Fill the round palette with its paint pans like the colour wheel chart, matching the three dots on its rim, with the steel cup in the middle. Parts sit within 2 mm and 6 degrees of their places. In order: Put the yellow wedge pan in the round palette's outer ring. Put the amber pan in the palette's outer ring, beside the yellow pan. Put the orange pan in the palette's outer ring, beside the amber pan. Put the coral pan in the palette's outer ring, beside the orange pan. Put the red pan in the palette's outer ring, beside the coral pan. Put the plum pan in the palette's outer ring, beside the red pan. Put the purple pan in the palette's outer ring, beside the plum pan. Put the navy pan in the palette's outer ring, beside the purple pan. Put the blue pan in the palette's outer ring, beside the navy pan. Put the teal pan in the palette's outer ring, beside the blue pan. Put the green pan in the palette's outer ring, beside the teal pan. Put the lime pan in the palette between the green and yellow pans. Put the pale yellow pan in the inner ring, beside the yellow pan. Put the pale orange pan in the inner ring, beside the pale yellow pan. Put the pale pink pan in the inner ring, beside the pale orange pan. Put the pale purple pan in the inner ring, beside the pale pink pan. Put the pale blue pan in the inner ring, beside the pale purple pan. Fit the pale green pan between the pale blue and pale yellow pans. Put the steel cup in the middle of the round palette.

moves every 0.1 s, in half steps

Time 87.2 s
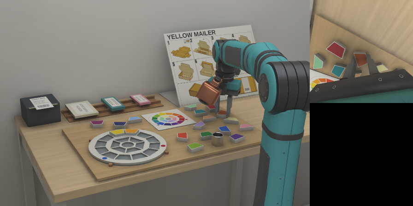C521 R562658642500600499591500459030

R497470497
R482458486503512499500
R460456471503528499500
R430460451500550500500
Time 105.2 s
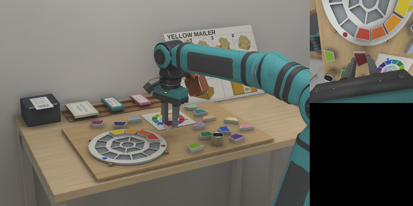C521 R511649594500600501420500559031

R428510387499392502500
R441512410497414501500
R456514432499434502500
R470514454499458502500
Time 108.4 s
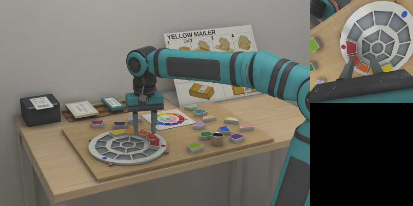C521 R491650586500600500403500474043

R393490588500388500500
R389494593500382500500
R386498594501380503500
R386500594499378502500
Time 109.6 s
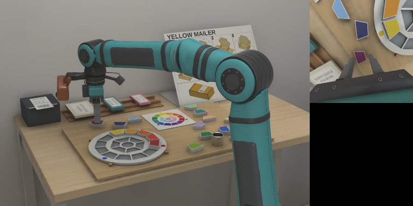C521 R451654619500600500516500401043

hold
hold
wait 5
R505504498
R505512498
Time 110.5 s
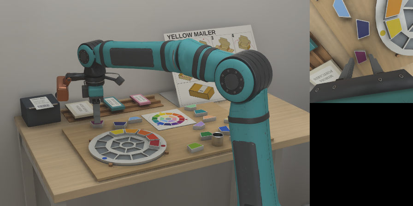C521 R451654620500600500517500401043

R503520497
R503522499
hold
hold
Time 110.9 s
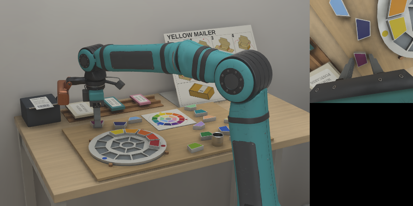C521 R451658620500600500517500401043

hold
R501498498500500500460
R501498498500500500460
R501498498500500500460
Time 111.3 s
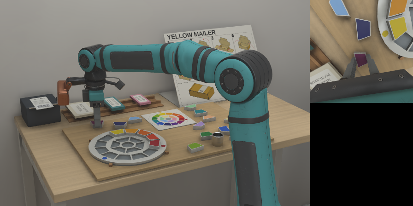C521 R451658620500600500517500401031

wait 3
R503484499
R504470495500502500500
R516458483502518501500
R531454466502540501500
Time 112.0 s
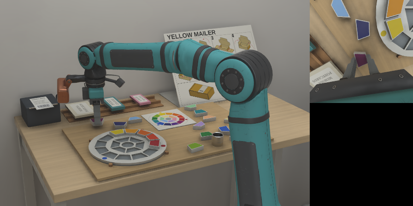C521 R451655619500600500515500401030

R549458443502568501500
R564466426500590500500
R577474412500610500500
R585480402500620500500
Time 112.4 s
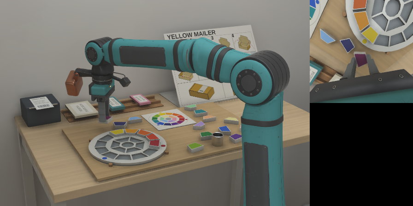C521 R460650609500600500472500404030

R590484398500628500500
R592488397500630500500
R592492397500632500500
R592496397500632500500
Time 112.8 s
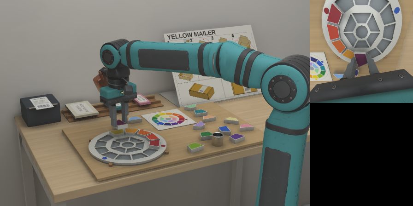C521 R474648593500600500416500445030

R592500397500632500500
R591504398500628500500
R584508406500620500500
R573510414498606499500
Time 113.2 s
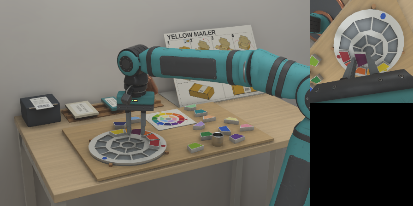C521 R488648577500600501401500513030

R559512432498586499500
R545514448498564499500
R531514466500542500500
R519512478500526500500
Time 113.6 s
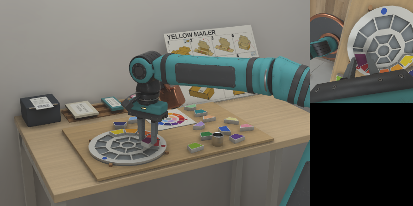C521 R496651568500600500414500552030

R509508489
hold
hold
hold
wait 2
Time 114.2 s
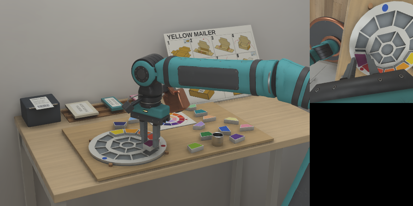C521 R497652567500600500417500557030

R499498497
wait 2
R499508497
R499516497
R499522497
R499522497
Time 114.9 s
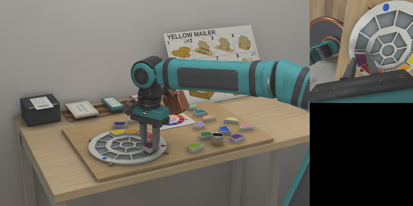C521 R497654567500600500417500556030

R499518497
R501514498
R501508498
hold
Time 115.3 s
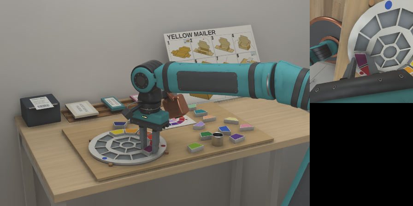C521 R497657567500600500417500556030

hold
R501500498500500500513
hold
hold
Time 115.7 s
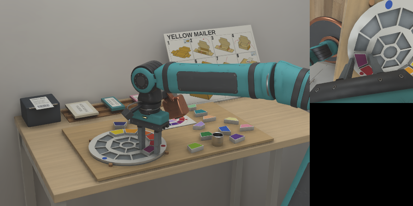C521 R497657567500600500417500556043

hold
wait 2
R501484498
R503470499
R522458505500504500500
